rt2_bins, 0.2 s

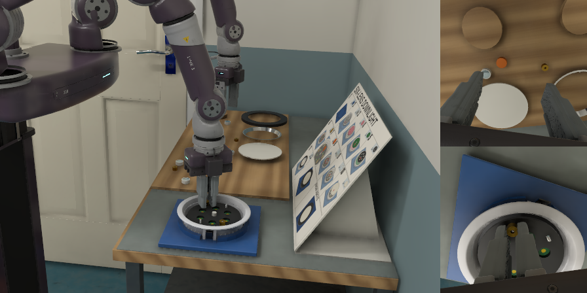R 437 -18 49, 0 0 -100, 80 60 0, 12. L 360 418 140, 1 -1 -100, 18 98 -1, 72. Base. Camera 718 -951 553, -25 90 -36, 96 28 4

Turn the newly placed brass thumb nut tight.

0 125 127 128 129 127 38 236 128 128 128 128 128 128 58 128 128 128
